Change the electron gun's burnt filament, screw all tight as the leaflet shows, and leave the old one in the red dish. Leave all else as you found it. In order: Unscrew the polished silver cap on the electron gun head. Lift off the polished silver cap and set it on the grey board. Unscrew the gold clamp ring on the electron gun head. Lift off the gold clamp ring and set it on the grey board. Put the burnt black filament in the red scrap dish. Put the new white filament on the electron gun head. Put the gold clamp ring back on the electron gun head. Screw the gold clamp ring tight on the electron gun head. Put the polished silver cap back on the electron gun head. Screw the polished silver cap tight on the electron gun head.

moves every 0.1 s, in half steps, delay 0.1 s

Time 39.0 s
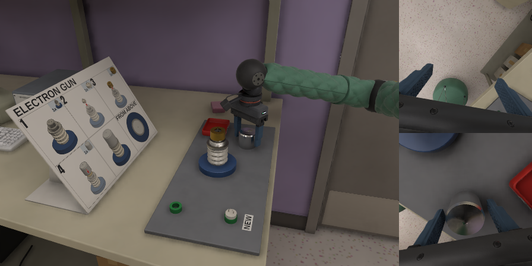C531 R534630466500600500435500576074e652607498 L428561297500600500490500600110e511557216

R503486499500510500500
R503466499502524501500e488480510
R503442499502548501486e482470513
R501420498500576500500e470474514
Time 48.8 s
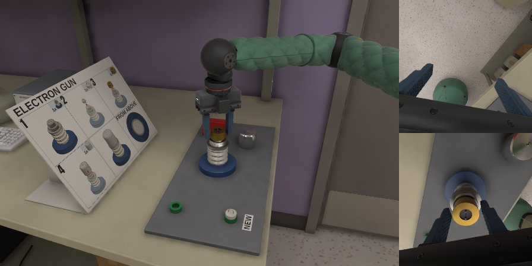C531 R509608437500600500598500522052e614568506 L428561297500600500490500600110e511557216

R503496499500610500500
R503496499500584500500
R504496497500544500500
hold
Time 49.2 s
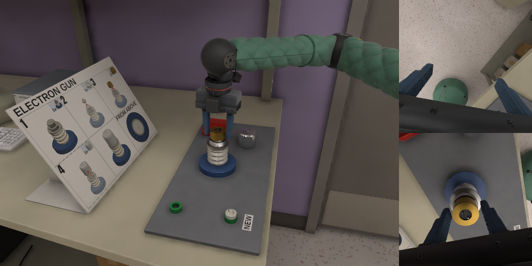C531 R509608437500600500590499456052e614569506 L428561297500600500490500600110e511557216

hold
R501496498502500501460
R501496498502500501460
R503496499500500500460
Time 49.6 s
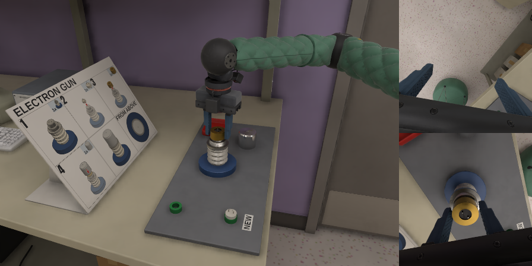C531 R509608437500600500589500454041e614569506 L428561297500600500490500600110e511557216

R503496499500500500490
R503496499500474500490e492480503
R503496499500430500490
R503496499500396500500
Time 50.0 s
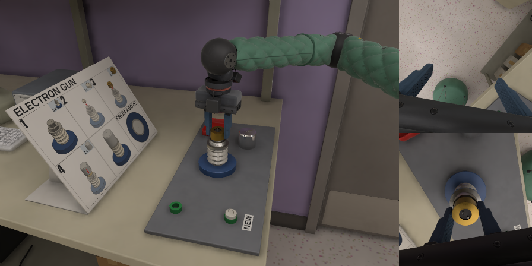C531 R509608437500600500594500466041e614568506 L428561297500600500490500600110e511557216

R503496499500386500500
R503496499500382500500
R503496499500386500500
R503496499500386500500
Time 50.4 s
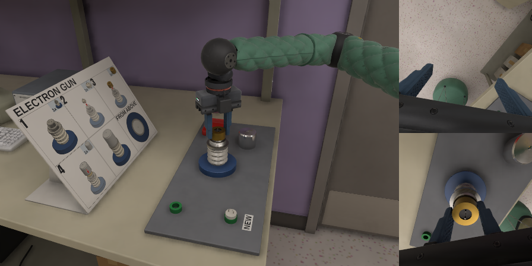C531 R509608437500600500589500545041e614568506 L428561297500600500490500600110e511557216

R503496499500382500500
R503496499500382500500
R503496499500384500500
R503496499500382500500
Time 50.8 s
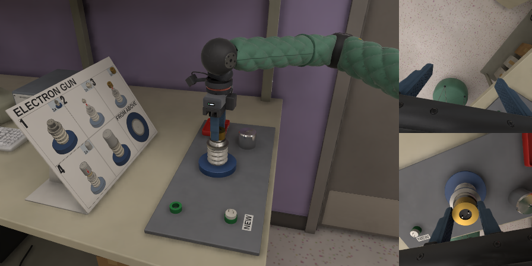C531 R509608437500600500525500597041e614569506 L428561297500600500490500600110e511557216

R503496499500386500500e492482503
R503496499500382500500
R503496499500382500500
R503496499500382500500
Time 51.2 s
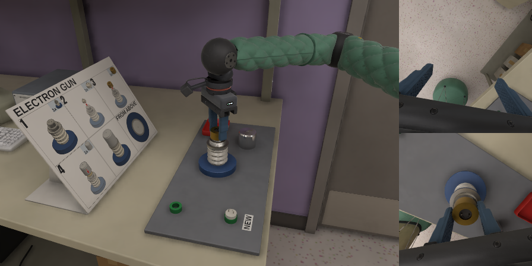C531 R509608437500600500446500584041e614568506 L428561297500600500490500600110e511557216

R503496499500382500500
R503496499500384500500
R503496499500384500500
R503496499500382500500
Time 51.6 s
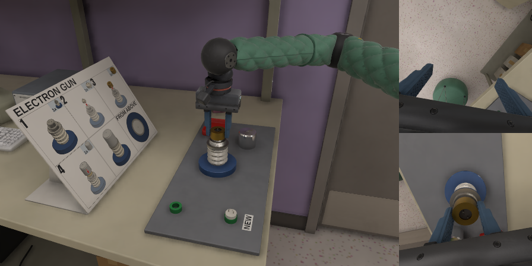C531 R509608437500600500401500517041e614569506 L428561297500600500490500600110e511557216

R503496499500382500500
R504496497500382500500
R504496497500386500500
R503496499500382500500e490480502
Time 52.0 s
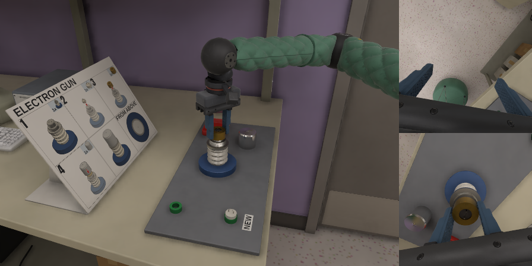C531 R509608437500600500422500438041e614569506 L428561297500600500490500600110e511557216

R503496499500382500500
R503496499500408500500
R503496499500454500500
R503496499500488500500
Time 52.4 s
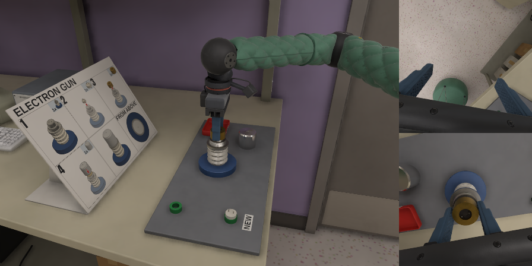C531 R509608437500600500478500402041e614568506 L428561297500600500490500600110e511557216

hold
hold
R503496499500500500515
R503496499500500500511
hold
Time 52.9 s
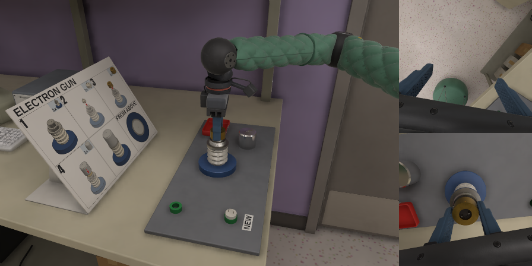C531 R509608437500600500484500401042e614568506 L428561297500600500490500600110e511557216

hold
hold
hold
R502498496500526500500
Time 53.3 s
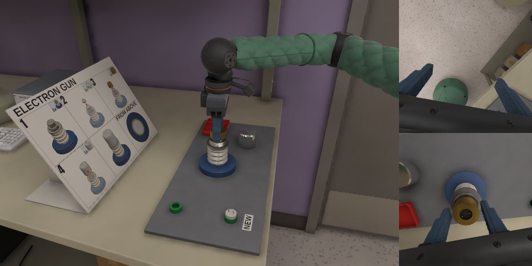C531 R509608437500600500484500401052e614568506 L428561297500600500490500600110e511557216

R502498496500570500500
R503496499500602500500
R503494499502614501500
R503496499502616501500
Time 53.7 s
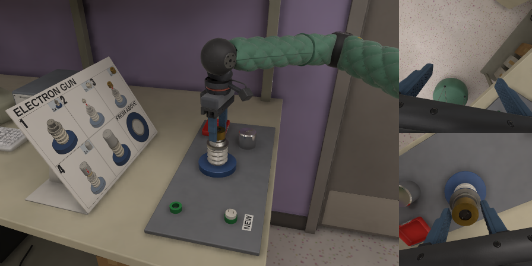C531 R509608437500600500445500417052e614568506 L428561297500600500490500600110e511557216

R502496496500616500500
R503496499500616500500
R503496499500618500500
R503498499500616500500
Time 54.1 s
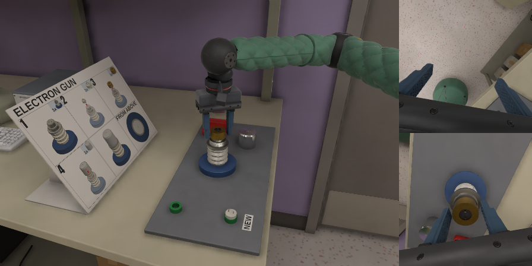C531 R509608437500600500401500485052e614569506 L428561297500600500490500600110e511557216

R501496498500616500500e490482502
R501496498500614500500
R504496497500616500500
R504494497500616500500
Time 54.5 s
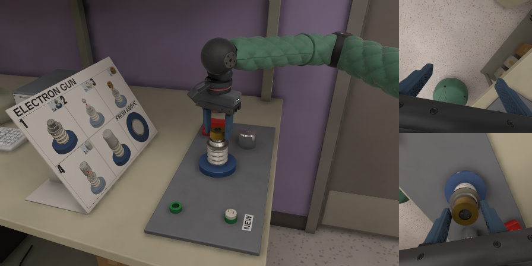C531 R509608437500600500423500564052e614568506 L428561297500600500490500600110e511557216

R503496499500618500500
R501498498500618500500
R501496498500614500500
R503496499500614500500
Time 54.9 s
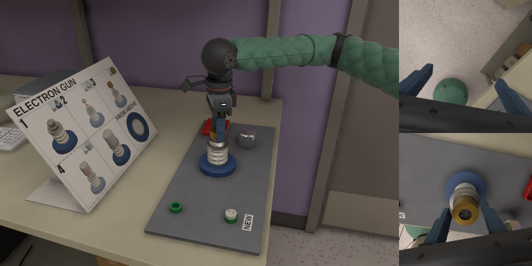C531 R509608437500600500496500600052e614569506 L428561297500600500490500600110e511557216

R503496499500616500500e492482503
R503496499500618500500
R504498497500618500500
R502496496500618500500
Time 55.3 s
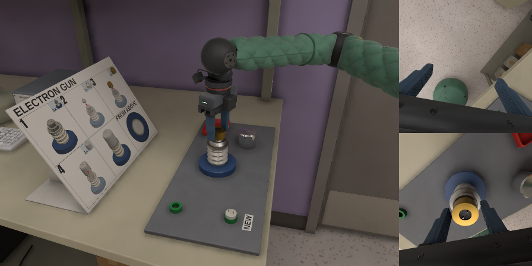C531 R509608437500600500571500571052e614568506 L428561297500600500490500600110e511557216

R501496498500616500500
R503496499500614500500
R503496499502616501500
R503496499502590501500
